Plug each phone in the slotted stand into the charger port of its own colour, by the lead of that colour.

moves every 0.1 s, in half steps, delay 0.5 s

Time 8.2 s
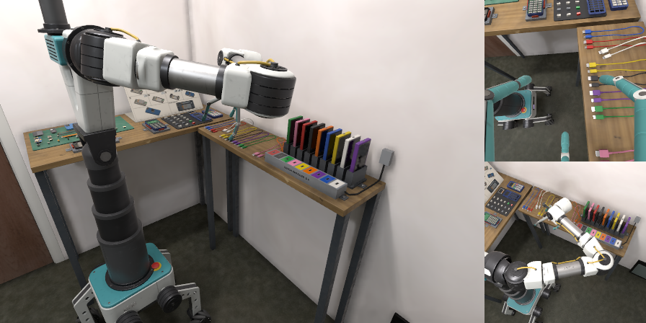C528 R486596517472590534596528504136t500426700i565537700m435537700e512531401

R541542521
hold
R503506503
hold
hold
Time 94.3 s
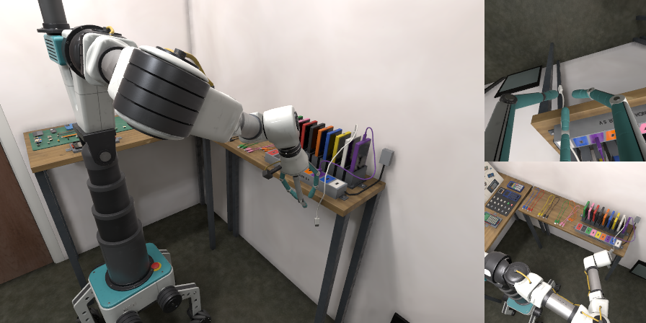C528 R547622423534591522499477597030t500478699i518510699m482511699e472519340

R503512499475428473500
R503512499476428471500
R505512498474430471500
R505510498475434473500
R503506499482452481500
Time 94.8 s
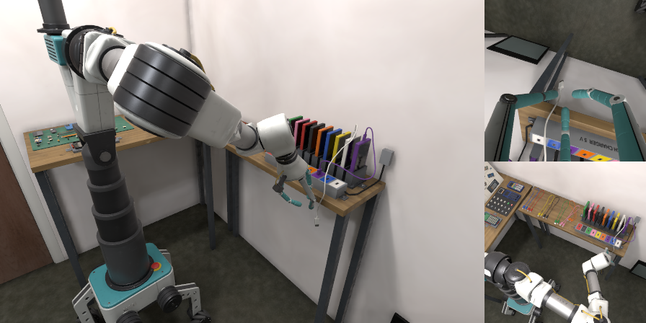C528 R549625423541588524449500586030t500478699i518510699m482511699e471519340

R500502500
hold
hold
hold
R509512500509500491500
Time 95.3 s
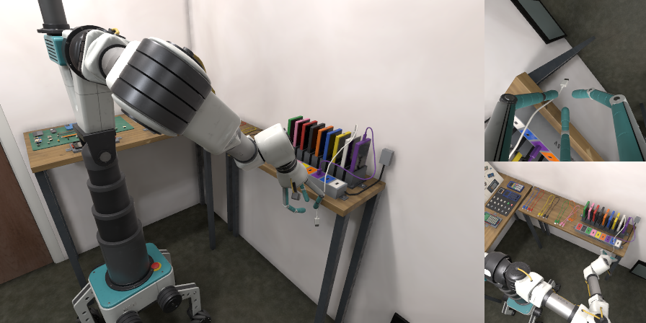C528 R551628424544585530417527548030t500478699i518510699m482511699e472517340

R516528499516500485500
R518538499520500480500
R513540500521498483500
R504532500517498488500
R499520502
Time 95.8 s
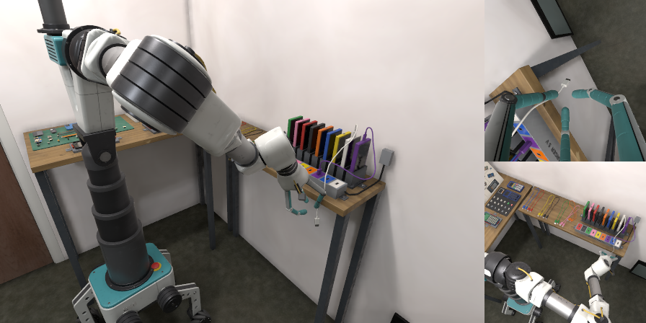C528 R551628424545584531414530542030t500478699i518510699m482511699e472517340

hold
hold
hold
hold
R498494499
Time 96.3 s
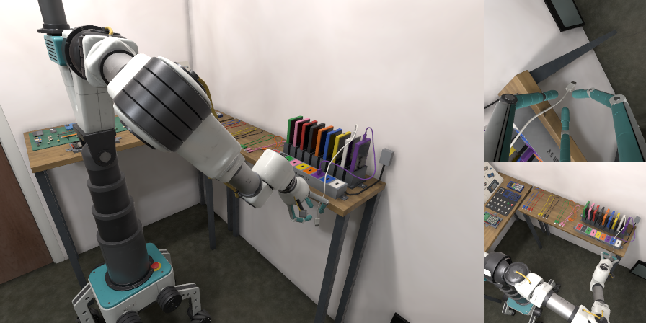C528 R556635424554574541418534546030t500478699i518510699m482511699e471525340

hold
hold
R498492499
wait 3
R499498502
R507508508501500498500e515508511
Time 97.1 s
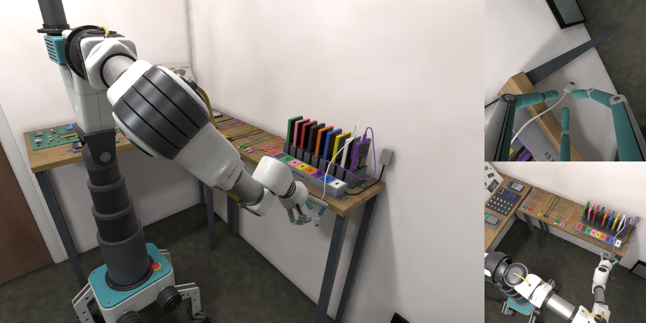C528 R556636424554573542418534546030t500478699i518510699m482511699e470526340

R515520516502500495500e531510523
R520528518e546506534
R519528517502498496500
R517524516
R513518515
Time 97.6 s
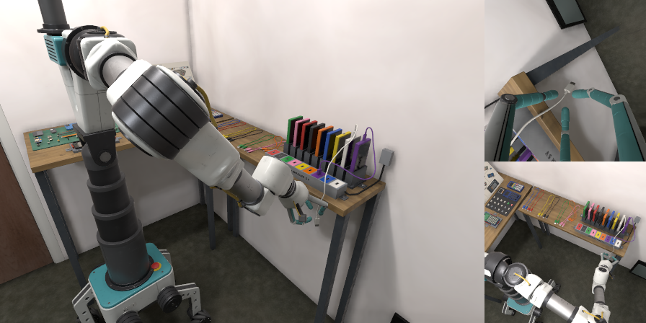C528 R556636424554573542418534546030t500478699i518510699m482511699e471526340

R508510510
hold
hold
hold
hold
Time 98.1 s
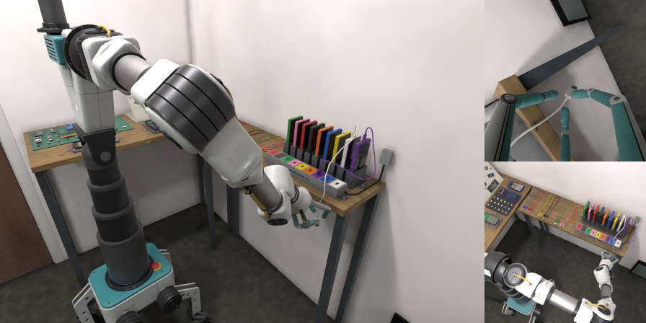C528 R561642427556571543419536546030t500478699i518510699m482511699e481526347

hold
hold
Rt500505500i496498500m504498500
hold
Rt500505500i496498500m504498500
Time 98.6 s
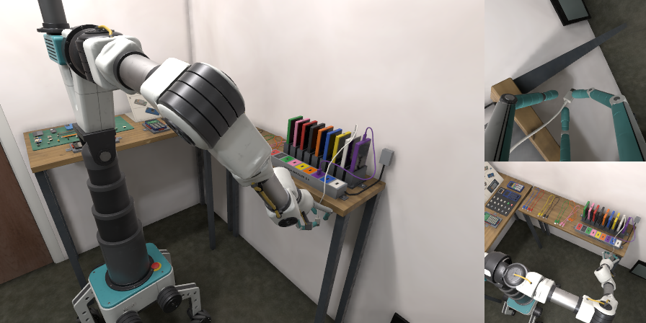C528 R562643428556571543419536546030t500478699i518510699m482511699e482526349

Rt500505500i496498500m504497500
Ri496498500m504497500
Rt500505500i496498500m504497500
Rt500505500i496498500m504498500
Rt500505500i496498500m504498500
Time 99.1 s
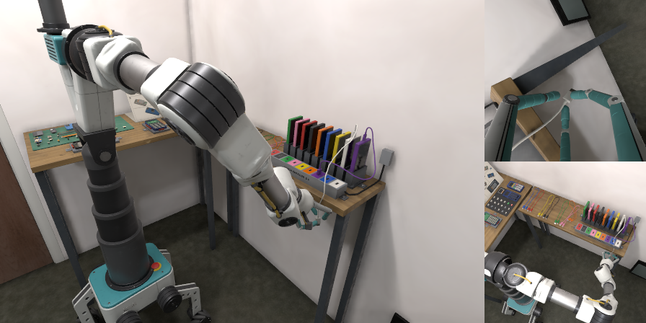C528 R562643428556571543419536546021t500484699i515508699m486509699e482526349

Rt500505500i496497500m504498500
Rt500505500i496497500m505498500
Rt500505500i495497500m505497500
Rt500506500i500501500m505497500
Rt500507499m506496499
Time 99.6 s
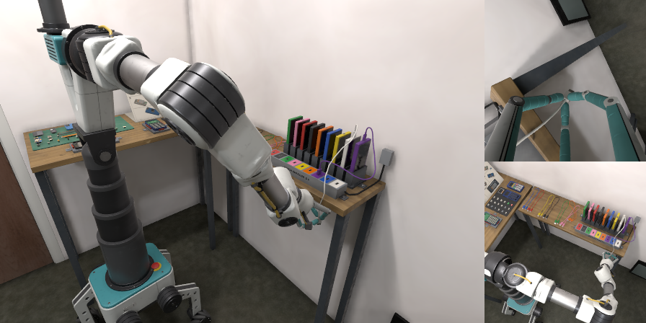C528 R562643428556571543419536546006t500492699i509505700m491505700e482526349

Rt500506498i493496498m507495497
Rt500513494i482489493m517489492
Rt500520490i474484487m526484486
hold
Rt500512495i482492493m517488492
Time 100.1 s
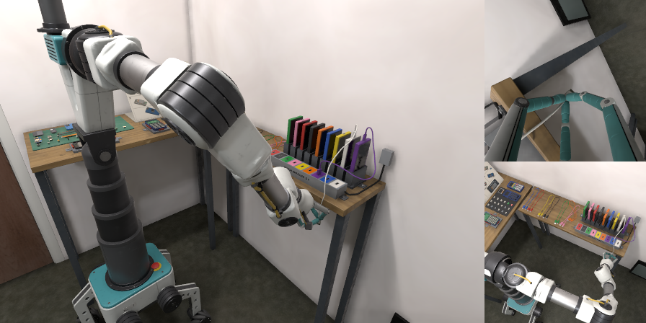C528 R562643428556571543419536546001t500496701i508505700m494505701e482526349

Rt500509496i484494494m514490493
hold
hold
hold
Rm514490493
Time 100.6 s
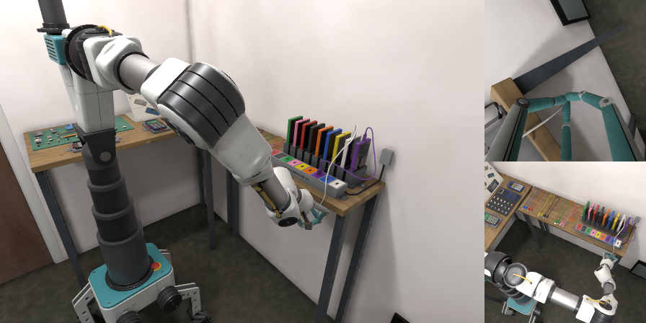C528 R562643428556571543419536546000t500498699i507501700m495505701e482526349

R493486506499502502500
R488478501498502505500
R484468497494502508500
R481464489491500511500
R480462486488500512500
R482462485487500514500t500512496i482492493m517488492
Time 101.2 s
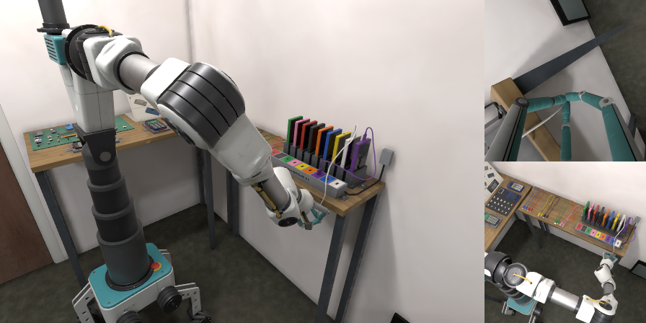C528 R562643428555571543419536546000t500497699i507501700m495505701e482526349

R480456486486502516500t500514494i479491491m519487490
R480452486485502519500t500510496i485494494m514490493
R475448487484502521500
R477430492488512525500
R484402501496528529500e492446499
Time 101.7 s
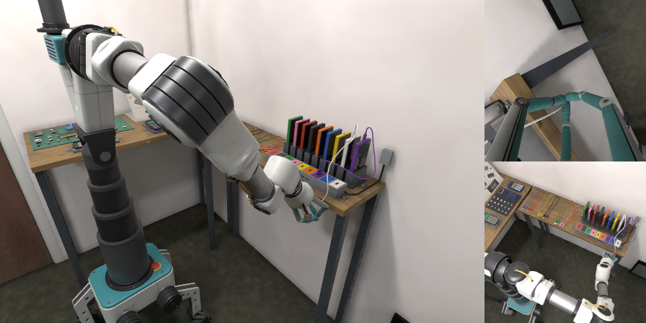C528 R558638426550578539416532545000t500497699i507501700m495505701e478522345

R492378514500542533500t500511496i483493493m516489492e496452500
R501366527504548535500t500510496i485494494m514490493
R514366542501552527500t500511496i483493493m516489492
R526384554494554517500t500513495i481491492m518487491
R535406558488552508500t500511496i483493493m516489492
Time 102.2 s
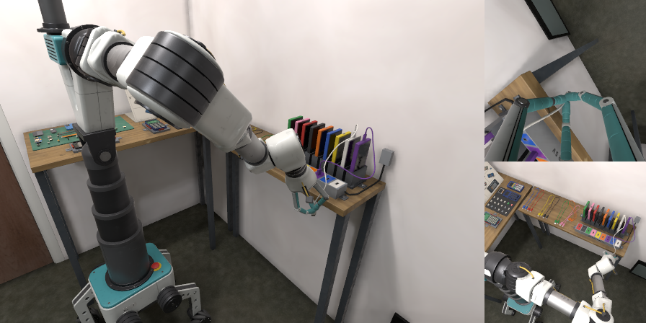C528 R555626423539587529415522548000t500497699i507501700m495505701e475514342

R542424558484546501500t500510496i485494494m514490493
R533446544487534499500
R518466524492520499500
hold
R500492500
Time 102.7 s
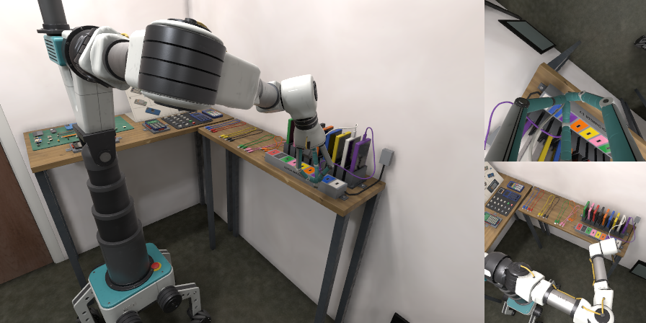C528 R558602430532593515435510576000t500497699i507501700m495505701e480514347

hold
hold
hold
hold
R496500500
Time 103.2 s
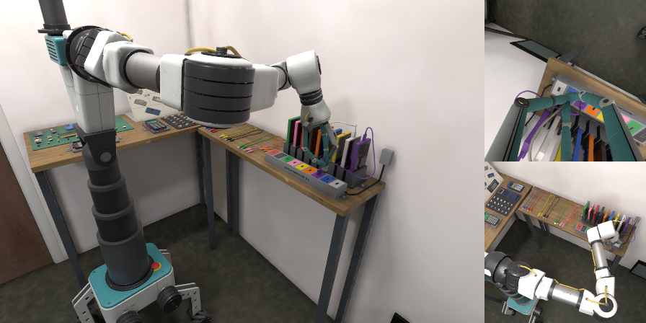C528 R563595434534594505448514584000t500497699i507501700m495505701e488521354

R496502500
hold
hold
hold
R505498498499474497500
R513500495498446495500
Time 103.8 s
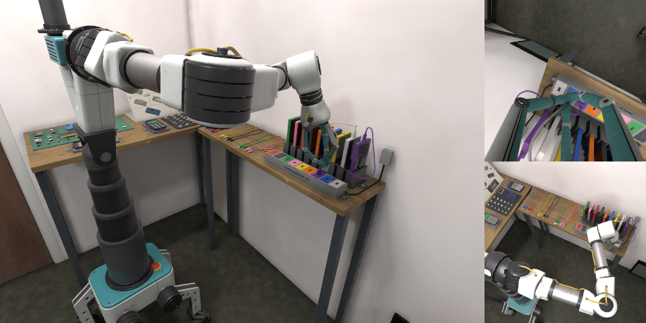C528 R563596434534594505448515584000t500497699i507501700m495505701e488521354

R519502491496426494500
R521502492495418491500
R521504492495418491500
R523504493495416491500
R524502491497416492500
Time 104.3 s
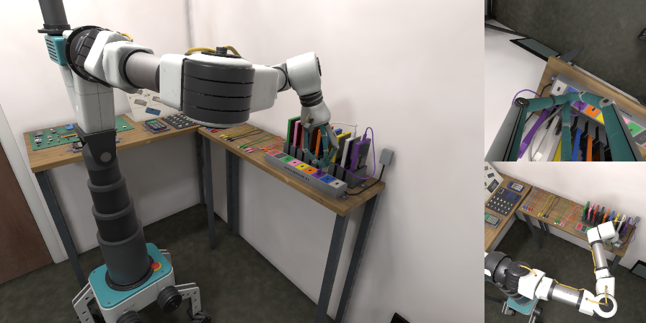C528 R564596434534594508438515577000t500497699i507501700m495505701e487520353

R526502492497416492500
R525502494495416491500
R524506496495420491500
R523514502497436492500
R522522505498458495500
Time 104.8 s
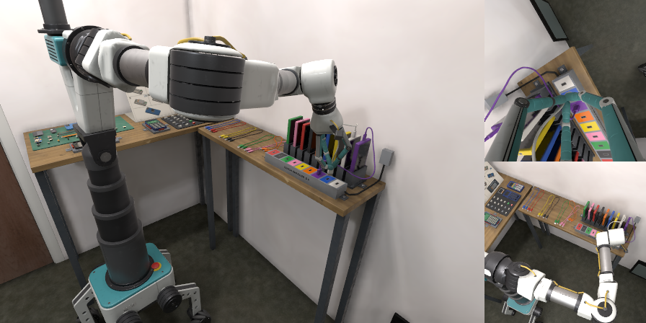C528 R568597434529593524407521529000t500497699i507501700m495505701e484517350

R514520508
R505512504
hold
hold
hold
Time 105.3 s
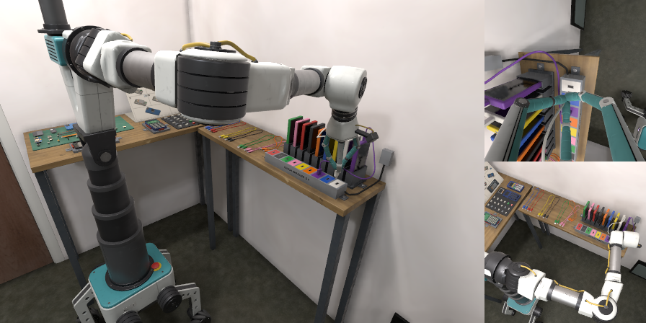C528 R573600434518592535406526480000t500497699i507501700m495505701e487520353

hold
hold
R499502502499502502500
R501508503497504503500
R501512503496504505500
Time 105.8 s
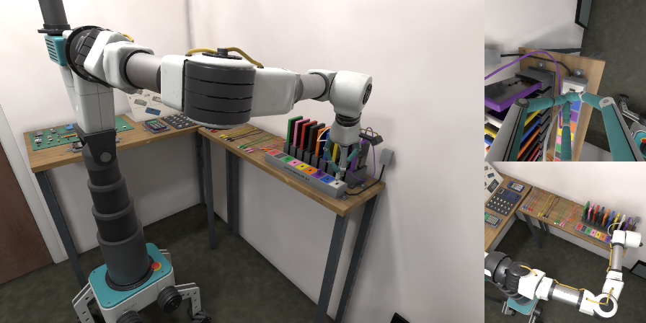C528 R574602434518592535406527477000t500497699i507501700m495505701e488521354

R499512502
R497510501
R497508501
hold
Rt500511496i483493493m516489492
Rt500513495i481491492m518487491
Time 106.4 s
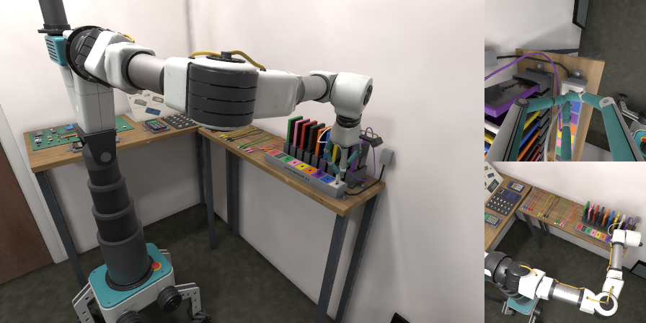C528 R575604434516593533406524478000t500497699i507501700m495505701e489523355

Rt500515494i478490490m521486489
Rt500517493i476488489m523485488
Rt500519492i473487487m526483486
Rt500521490i471486485m528482484
Rt500521491
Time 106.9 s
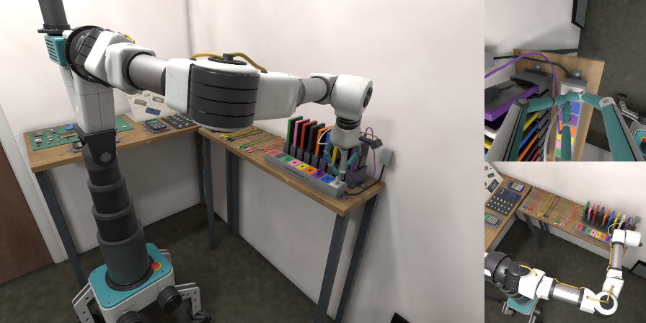C528 R575605434516593533405524478000t500497699i507501700m495505701e490523356

R496502500500506500500
R494506499500514500500
R494510499500516500500
R494516499
R496520498m527482485
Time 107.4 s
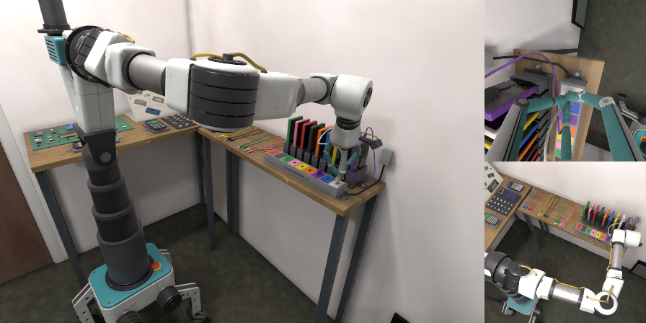C528 R575605434516593533405524478000t500498698i507501700m496505700e490523356

R496522498
R497524497
R497528497
R497528497
hold
